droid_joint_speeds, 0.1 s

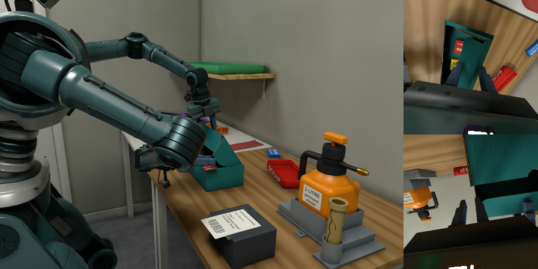R joints 61 26 -114 108 -28 -93 110, 488 -80 116, 99 -1 -16, 0 100 -7, 20. L joints 101 16 -118 82 93 -62 -24, 550 67 160, 22 0 -98, 98 1 22, 39. Torso joints 409. Base. Camera 129 -842 442, 38 88 -28, 92 -40 0

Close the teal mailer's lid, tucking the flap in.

[0.04, 0.71, -0.36, 0.74, -0.40, -0.16, -1.04, 0.79, 0.14, 0.01, -0.27, 0.57, -0.72, 0.27, 0.92, 0.66, -0.008, 0.000, 0.000, 0.00]
